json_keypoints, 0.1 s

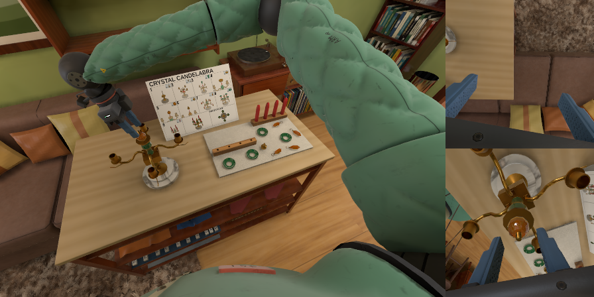R 614 170 290, -2 -24 -97, 100 0 -2, 46. L 538 598 556, 0 0 -100, 0 100 0, 110. Base. Head -9 50. Camera 137 -62 706, 63 -8 -78, -16 -99 -3
{"right": {"points": [616.3, 198.1, 406.1, 581.7, 169.5, 290.0, 647.3, 169.5, 289.0]}, "left": {"points": [538.3, 598.4, 676.3, 537.9, 663.4, 556.3, 538.2, 533.4, 556.3]}, "base": [0.0, 0.0, 0.000], "head": [-0.163, 0.875]}

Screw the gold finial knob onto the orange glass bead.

{"right": {"points": [619.4, 176.9, 415.3, 585.0, 146.4, 299.7, 650.3, 151.0, 297.6]}, "left": {"points": [536.9, 599.9, 677.0, 536.5, 664.9, 557.0, 537.1, 534.9, 557.0]}}
